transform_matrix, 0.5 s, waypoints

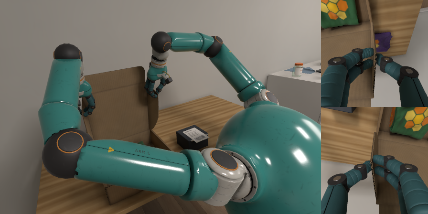R 475 -11 1106, 38 -17 -91, 22 97 -9, 0, tips 0 -10 145, 12 5 145, -12 6 146. L 606 259 1103, 40 -18 -90, 58 81 10, 0, tips 0 7 145, 12 -8 145, -12 -8 146. Base. Camera -27 561 1362, 59 -71 -39, -79 -61 -9
right matrix: -0.898 0.224 0.378 0.475 0.169 0.970 -0.172 -0.011 -0.405 -0.090 -0.910 1.106; gripper: 0.000; thumb: 0.000 -0.010 0.145; index: 0.012 0.005 0.145; middle: -0.012 0.006 0.146
left matrix: -0.707 0.582 0.402 0.606 0.562 0.807 -0.179 0.259 -0.429 0.100 -0.898 1.103; gripper: 0.000; thumb: 0.000 0.007 0.145; index: 0.012 -0.008 0.145; middle: -0.012 -0.008 0.146
base: 0.000 0.000 0.000

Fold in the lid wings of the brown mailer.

right matrix: -0.823 0.404 0.400 0.475 0.362 0.915 -0.179 0.003 -0.438 -0.003 -0.899 1.104; thumb: 0.000 0.002 0.139; index: 0.012 0.002 0.144; middle: -0.012 -0.004 0.142
left matrix: -0.813 0.422 0.401 0.596 0.381 0.906 -0.182 0.250 -0.440 0.005 -0.898 1.101; thumb: 0.000 -0.006 0.139; index: 0.012 -0.004 0.144; middle: -0.012 0.001 0.141
